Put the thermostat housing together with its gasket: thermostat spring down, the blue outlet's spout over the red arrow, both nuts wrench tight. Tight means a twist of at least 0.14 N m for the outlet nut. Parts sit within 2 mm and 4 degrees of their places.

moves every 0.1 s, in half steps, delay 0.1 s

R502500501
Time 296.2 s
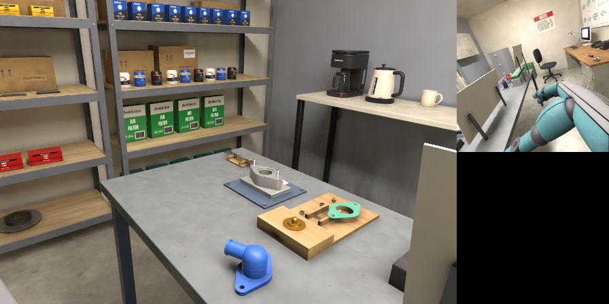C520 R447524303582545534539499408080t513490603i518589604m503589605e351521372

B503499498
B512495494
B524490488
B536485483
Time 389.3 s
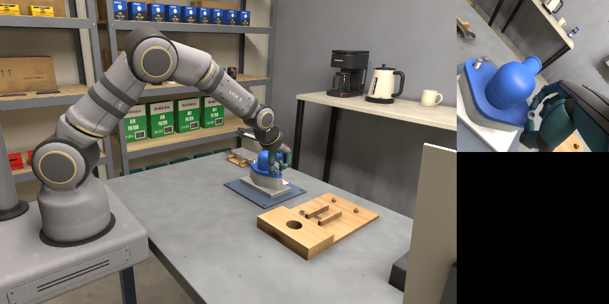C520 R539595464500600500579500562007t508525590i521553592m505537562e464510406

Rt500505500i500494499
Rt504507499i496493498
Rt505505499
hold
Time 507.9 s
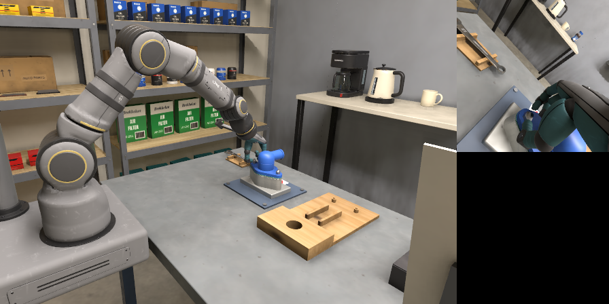C520 R523593485499600500580500561012t515522591i515557592m505537562e456508417

R482494579502500494500
R476516604505500492500
R473532620507500492500t500499500
R470536626507498490500
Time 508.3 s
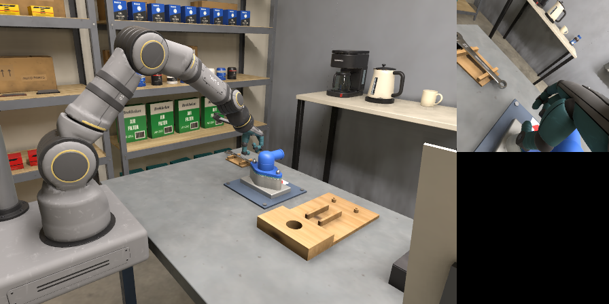C520 R520593497502600501580497561014t514521591i515558592m505537562e455512426

R470538626507498490500
R471536622507498490500
R473536616
R476532604504500494500
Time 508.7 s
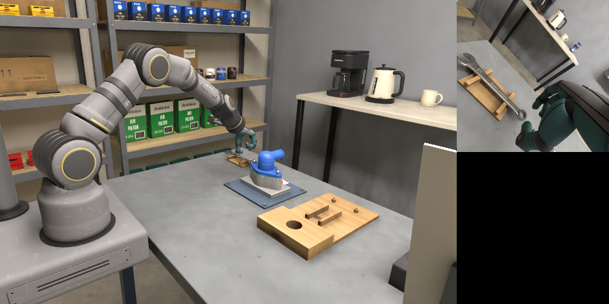C520 R517598515506600504579493561014t514520591i515558592m505537562e454519437

R482526585
R487518561
R491510533
R497504516
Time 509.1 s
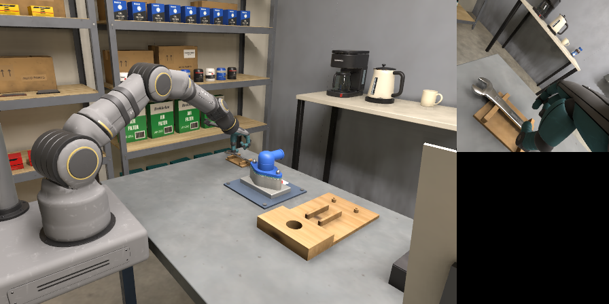C520 R513602530508599506579490561014t514520591i515558592m505537562e453529446

hold
hold
hold
R502510498
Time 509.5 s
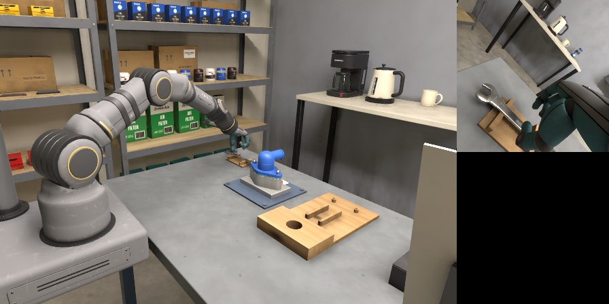C520 R513603532509599506579489561014t514520591i515558592m505537562e453531448

R502522496
R502532496502500500500
R500534498
R500530498
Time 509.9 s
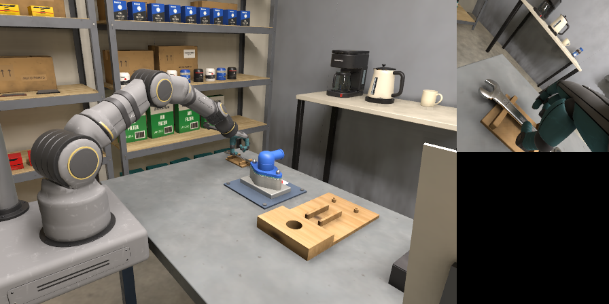C520 R513607532509599507579489561014t514520591i515558592m505537562e453533448

R500524498
R502516498
hold
hold
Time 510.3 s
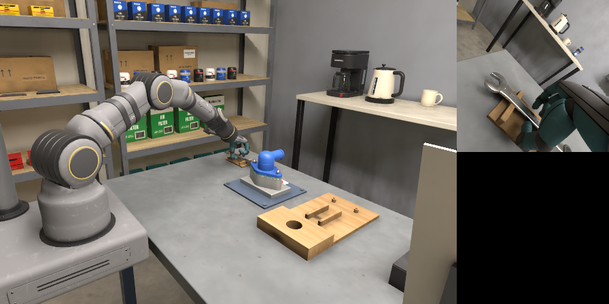C520 R513610532509599507579489561014t514520591i515558592m505537562e453534449

hold
R500498498t500503500i500497500
Rt500505500i500495500
Ri500495500
Ri500495500
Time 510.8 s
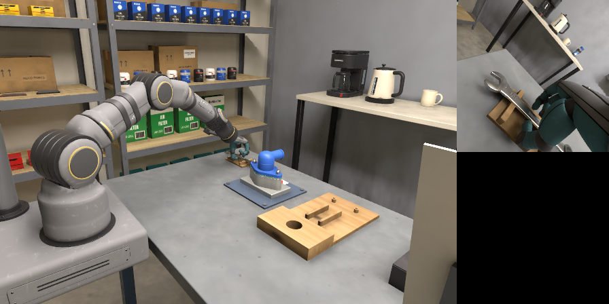C520 R513611532509599507579489561011t514522591i515556592m505537562e453534449

Rt500502500i500495500
Rt500502500i501495500
Rt500502500i501495500
Rt500499500
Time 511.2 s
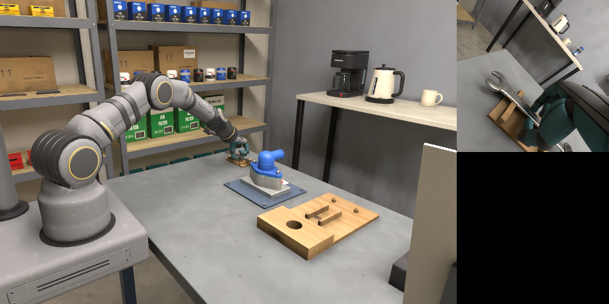C520 R513611532509599507579489561005t514526591i515550592m505537562e453534449

Rt500500498i500498498m500500499
Rt500502498i500497497m500500497
Ri500498498
Rt501504499i501497499m500500497
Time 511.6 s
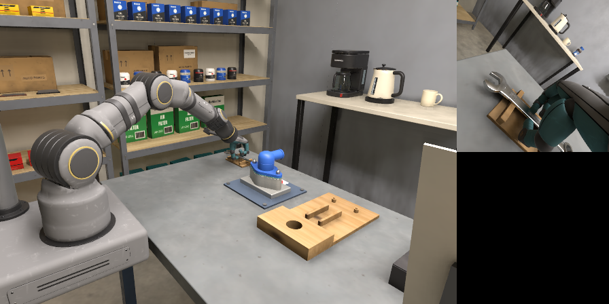C520 R513611532509599507579489561004t514526590i515548591m505537560e453534449

Rm500500497
R500492500
R500486500m500500497
R500478500t500504499i500496499
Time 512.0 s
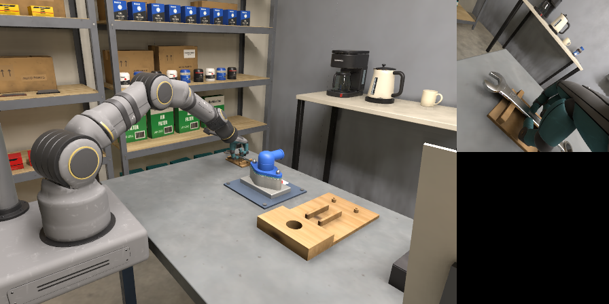C520 R513611532509599507579489561004t515526590i516548592m505537557e453534449

R502470498
R502468498
R500468498
R500478498
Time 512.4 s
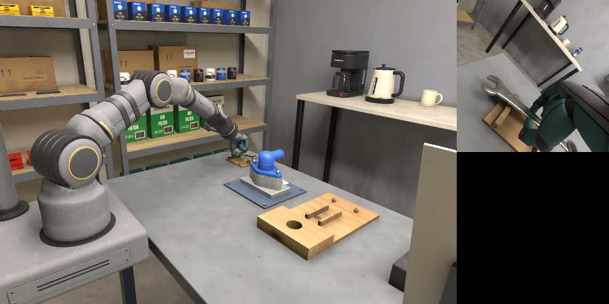C520 R513606532509599507579489561003t514526591i515548592m505537555e453532448

hold
hold
hold
R493494481500506500500
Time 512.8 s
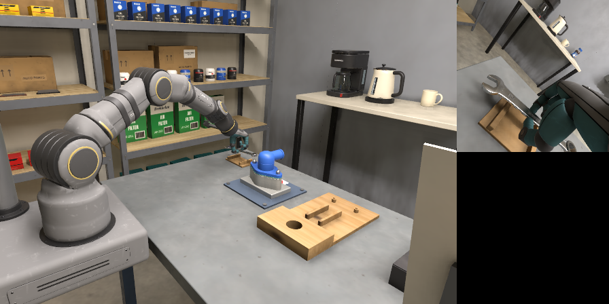C520 R513604532509599507579489561003t514526591i515548592m505537555e453531448

R485488461500512500500
R471482430500522500500
R463476405502532502500e434416473
R457472384502538502500e423412464
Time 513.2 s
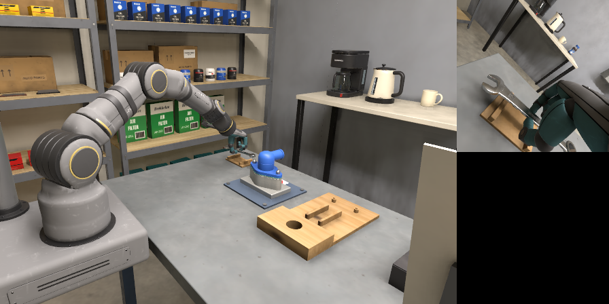C520 R510603525509599506583489555003t514526591i515548592m505537555e446523446

R455468374502542502500
R458468368502544502500
R464468365502546502500
R478470362502548502500
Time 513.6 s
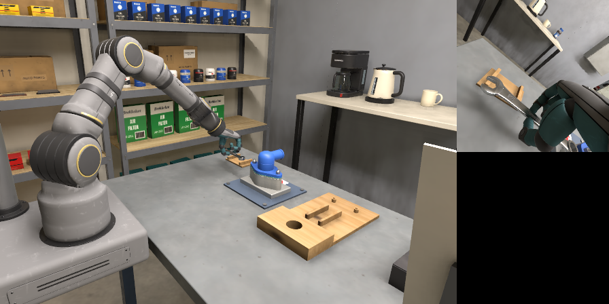C520 R503598506510599506593489535003t514526591i515548592m505537555e433510439

R493472361502550502500
R506474362502550502500
R518474363500550502500
R526476364500550502500
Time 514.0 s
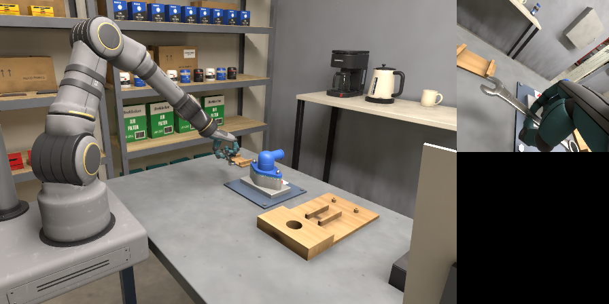C520 R502594484510599506599489509003t514526591i515548592m505537555e428503429

R530476366500550502500
R534478368502550500500
R538480372502548500500
R549486383502546500500
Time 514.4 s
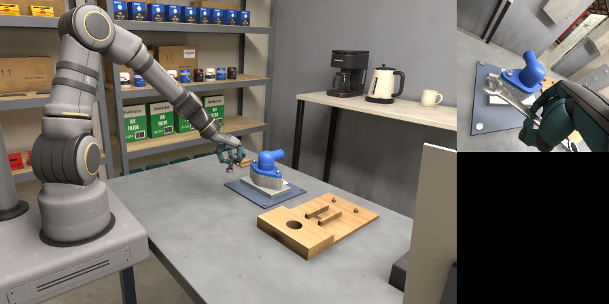C520 R506590463511599504598490482003t514526591i515548592m505537555e428499421

R560494398502542500500
R572504419500534500500
R581512440500526500500
R586516456500520500500
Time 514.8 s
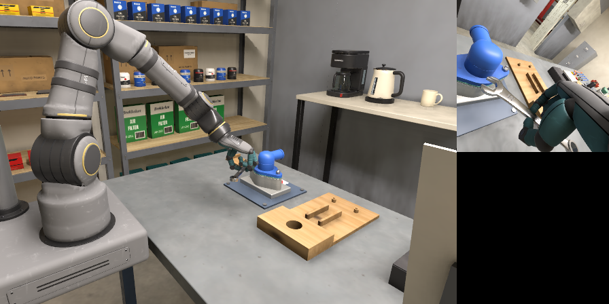C520 R514589449511599503592491462003t514526591i515548592m505537555e430499420

R585522466500518500500
R568526477
R547530486500508498500
R527524492
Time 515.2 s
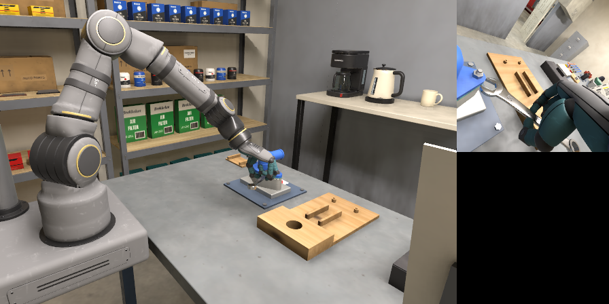C520 R527593442511599502587491452003t514526591i515548592m505537555e439504428

hold
hold
hold
hold
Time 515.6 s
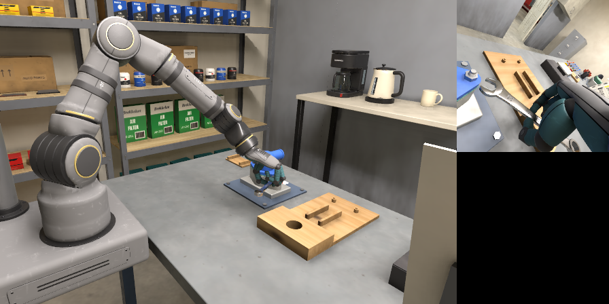C520 R530595441512599502587490451003t514526591i515548592m505537555e440506430

R500498500502500500500
R502500502504500498500
R502500504506500498500
R504502506506500496500
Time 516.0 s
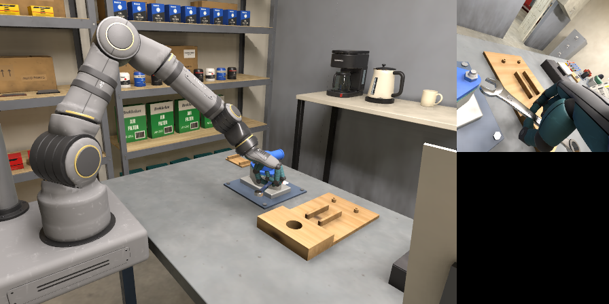C520 R530595441513599503587490451003t514526591i515548592m505537555e440506430

R503502508
R503500510
R503500512
R503500514
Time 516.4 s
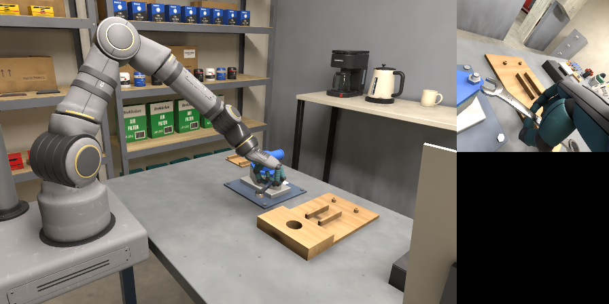C520 R530596443514599505587490451003t514526591i515548592m505537555e440506431

R503500514
R505500514
R505500514
R503500514
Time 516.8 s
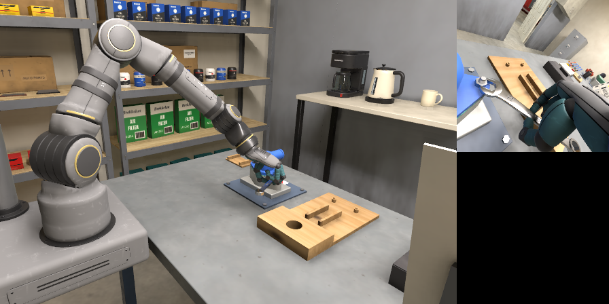C520 R531596445514599505587490451003t514526591i515548592m505537555e440507432

R503500514
hold
hold
hold
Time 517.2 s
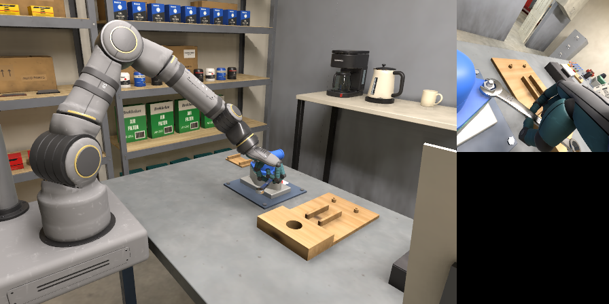C520 R531596447514599505587490451003t514526591i515548592m505537555e440507432

R502498500
hold
hold
R498498502500504500500t502504499i501495497m500501499
R494498504500510500500
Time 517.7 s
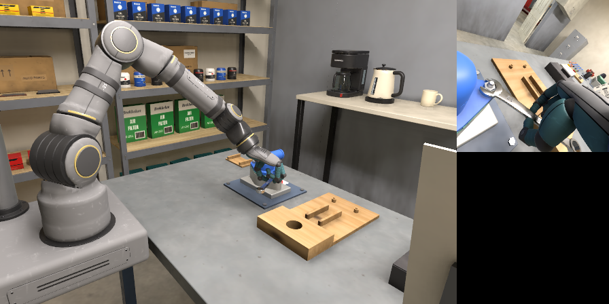C520 R531596448514599505587490451003t514526591i515548592m505537555e441508432

R490500505500516500500
R490500505500520500500m500500499
R487500507500522500500
R487500509500524500500
